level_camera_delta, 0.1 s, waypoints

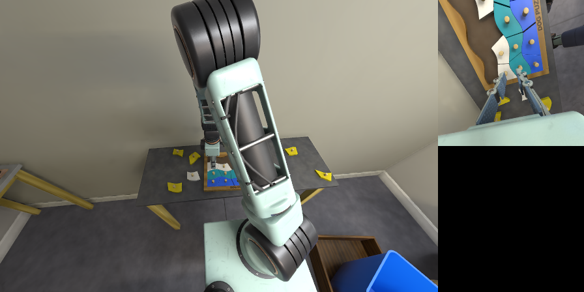R -28 649 411, 0 100 0, 1 0 -100, 28. Base. Camera 741, 0 78 62, 100 0 0

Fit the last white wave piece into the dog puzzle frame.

R452499487500502500500 B500500500
